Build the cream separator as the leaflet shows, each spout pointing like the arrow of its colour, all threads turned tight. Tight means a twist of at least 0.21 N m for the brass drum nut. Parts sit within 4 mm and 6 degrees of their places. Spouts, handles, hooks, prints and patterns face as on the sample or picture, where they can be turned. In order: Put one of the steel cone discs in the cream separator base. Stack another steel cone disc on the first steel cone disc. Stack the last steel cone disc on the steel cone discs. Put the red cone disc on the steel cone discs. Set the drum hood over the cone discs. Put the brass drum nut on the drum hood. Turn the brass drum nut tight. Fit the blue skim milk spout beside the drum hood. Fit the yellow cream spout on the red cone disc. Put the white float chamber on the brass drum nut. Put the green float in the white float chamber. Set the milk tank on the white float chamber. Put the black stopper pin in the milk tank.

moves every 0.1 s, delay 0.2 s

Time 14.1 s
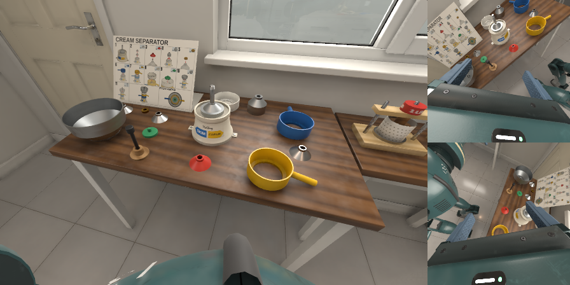C542 R537496306424564511480460590110e618521275 L431519303546565561544543421110e369547254

hold
B502502499
B506506497
B512513493
B518519490
B524525487
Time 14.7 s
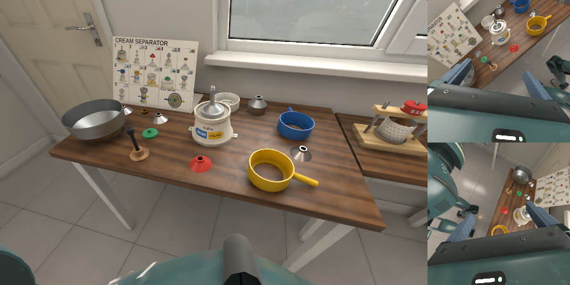C542 R537496306424564512480460589110e617521275 L431519303546565561544543421110e369547254

B528529485
B531533484
B533535483
B534535482
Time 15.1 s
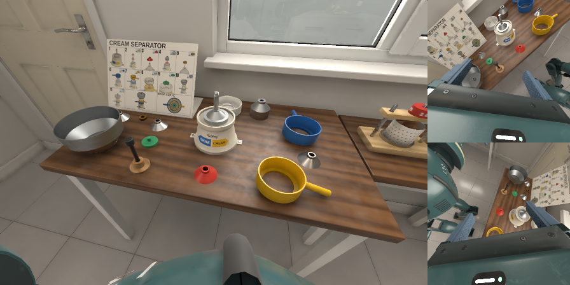C542 R537496306424564512480460589110e618521275 L431519303546565561544543421110e369547254

B534534482
B532532483
B528530485
B524526487
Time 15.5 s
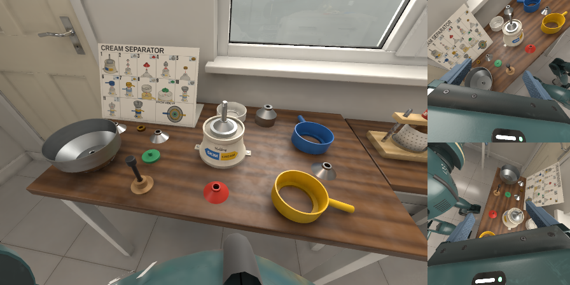C542 R537496306424564511480460590110e618521275 L431519303546565561544543421110e369547254

B519520489
B514514492
B508508496
hold
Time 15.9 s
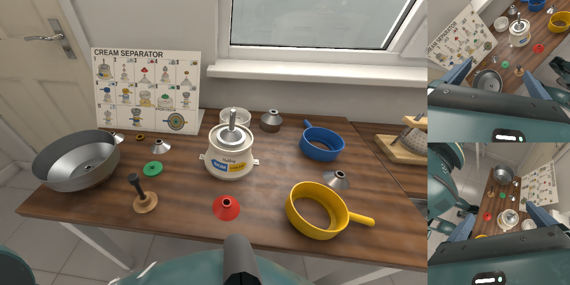C542 R537496306424564511480460590110e618521275 L431519303546565561544543421110e369547254

hold
hold
hold
hold
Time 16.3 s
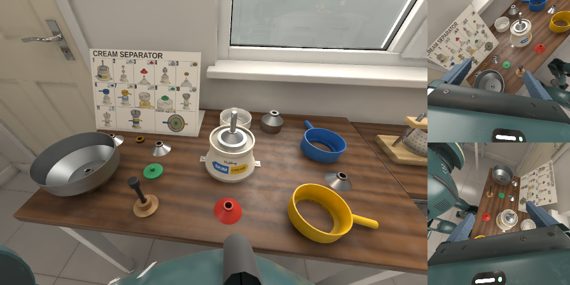C542 R537496306424564511480460589110e618521275 L431519303546565561544543421110e369547254

R500498500 L500498500
R500493500e500493500 L500493500e500493500
R500485500e500485500 L500485500e500485500
R500478500e500479500 L500478500e500478500
R500474500e498475501 L500473500e499473498
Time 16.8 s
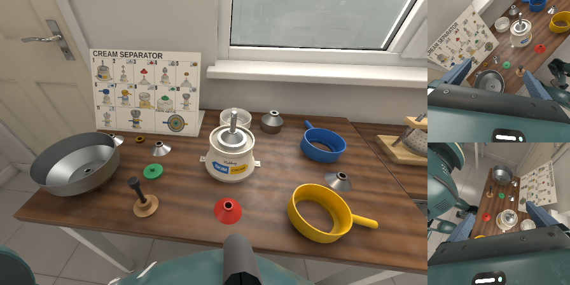C542 R537495306424564511480460590110e617520275 L431518303546565561544543421110e369545254

R500476500e499477501 L500476500e500475499
R500477500e500478500 L500478500e500478500
R500479500e500478500 L500479500e500479501
R500479500e500479500 L500479500e500479500
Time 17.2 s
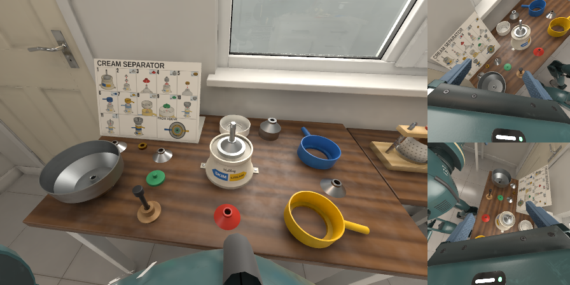C542 R537494306424564511480460589110e617519276 L431517303546565561544543421110e369544254

R500480500e500480500 L500480500e500480500
R500483500e502482499 L500483500e501484501
R500491500e503488498 L500490500e501492502
hold
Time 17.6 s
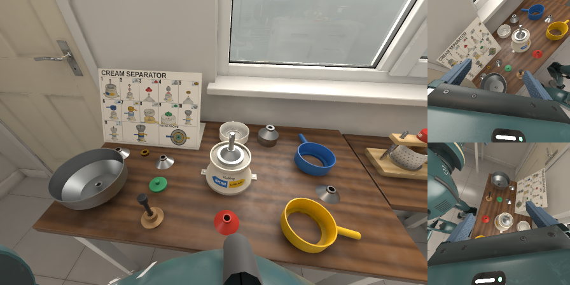C542 R537494306424564511480460590110e617519275 L431517303546565561544543421110e369545254

hold
hold
hold
R500500500500500500460 L500501501500500500460
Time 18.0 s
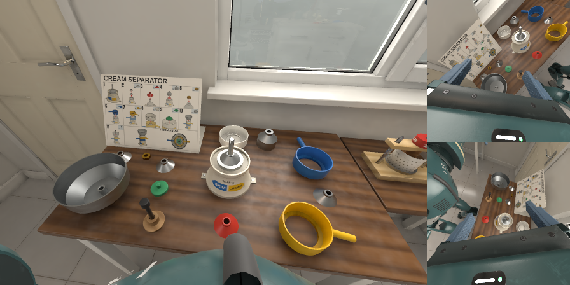C542 R538496306424564511480460590110e618521275 L431519303546565561544543421110e369547254

R502507500499502500460 L500506504500499500460
R503516500498505500460 L499513510499498499460
R503530504496510500460 L500524519497496499460
R503542509495515501460 L501535528496493498460
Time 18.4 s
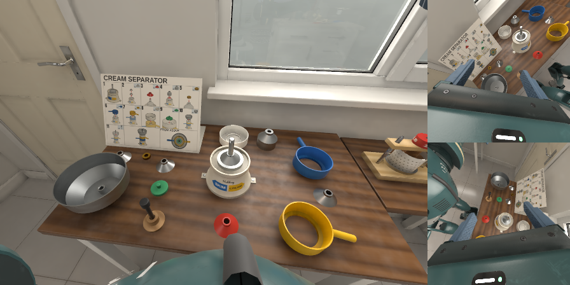C542 R538499306424564513483461591092e620523274 L431521304545565561545543422090e369550255

R504549515494518501463 L502542532495491497465
R505550519494518500500 L503543532495490497500
R506550523494518500500 L505545531494489497500
R508549526494517500500 L506546529494488497500
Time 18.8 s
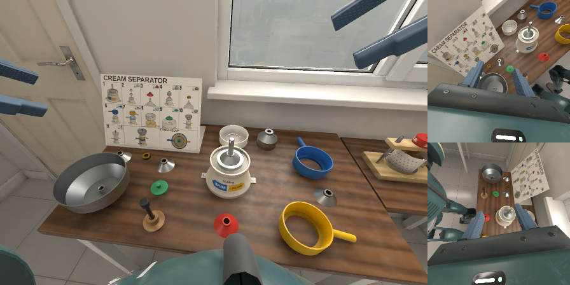C542 R540519312428565526506469595056e626532266 L432538317541567562556535425054e371560256

R510549527494517500500 L508546527494487496500
R511549527495518500500 L510547526493487496500
R513548526495518500500e506510488 L512547525493487496500e495484498
R515546524495518501500 L512546523494487496500e494471501
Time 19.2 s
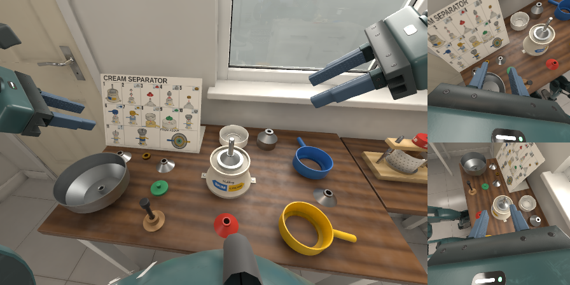C542 R543540323436567538530477593046e630539261 L435557329534571562570525433046e372562254

R515537518495515501500 L510538517495489497500e493467502
R513528511496511500500 L507529513496492497500e497477506
R511522508497509499500 L506524511497493498500e503503513
R511523508497510500500 L507525512496493498500e509528519
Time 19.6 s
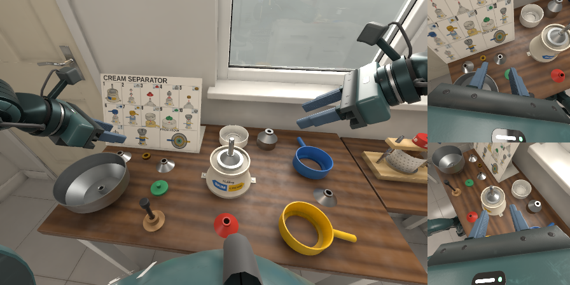C542 R549556331444569546550484585046e631543257 L439574337528575560581516443046e369551255

R517530508496513500500 L510534515495491497500e516544522
R524537506495516500500 L513543518494490497500
R530540501495518500500 L515548519494489497500e523542521
R532538496495518500500 L514548520494489497500e523534518
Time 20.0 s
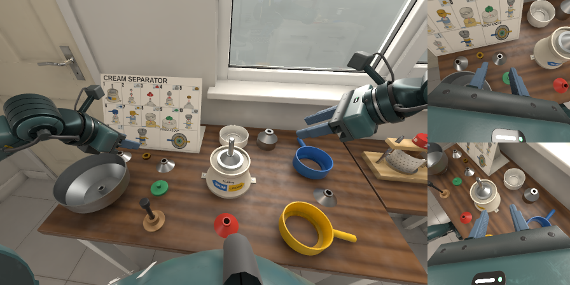C542 R556568334453572551565488575046e633545253 L443588343524578558588509453046e376567264

R535536490495519500500 L513547521495490497500
R538535486495519500500 L511543520496492497500
R540534481494518501500 L508532516497494498500
R540532477494517501500 L505520511
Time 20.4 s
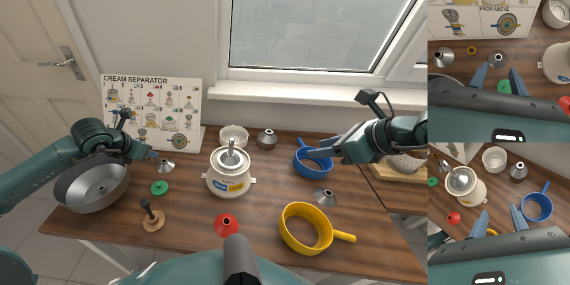C542 R571584331468576556583494556046e635546241 L449608352519581555594501465046e386581271

R540532476495517500500 L502509505
R539534478495517500500 L500503501500499500500
R534539484495516500500
R528541492496514500500 L500500500
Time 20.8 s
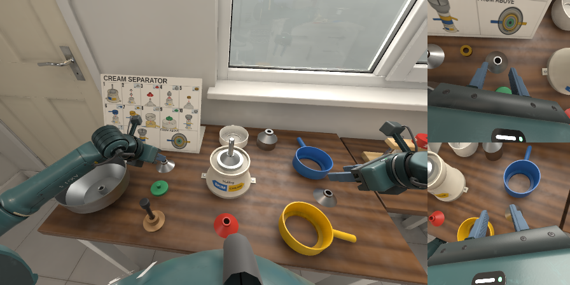C542 R588599322481580557594498534046e637543226 L450614355518582554595500469046e389584272

R517533500497511500500
R507522505498507500500
R501511505
hold
